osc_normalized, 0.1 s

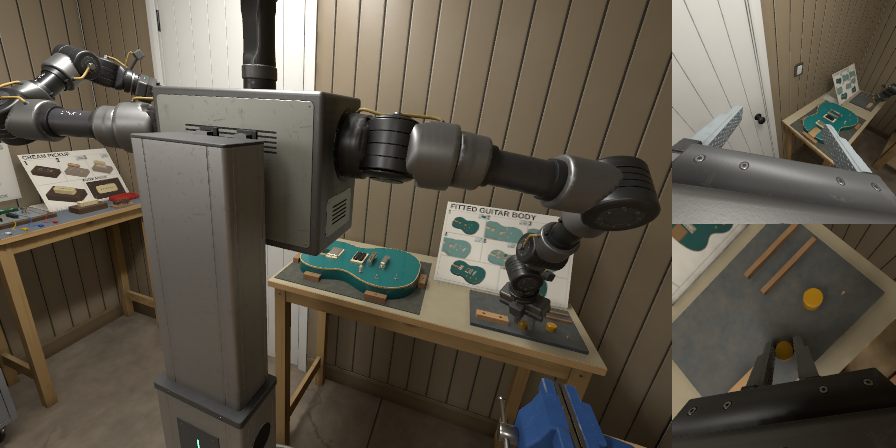R 429 -613 889, 41 -25 -88, -52 -85 0, 27. L 346 529 1435, 75 -59 -29, -66 -71 -25, 110. Base. Camera -499 -392 1422, 88 35 -33, 39 -92 6

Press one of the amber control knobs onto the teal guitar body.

[0.000, 0.000, 0.000, 0.000, 0.000, 0.000, 0.76, 0.000, 0.000, 0.000, 0.000, 0.000, 0.000, -1.00, 0.000, 0.000, 0.000]
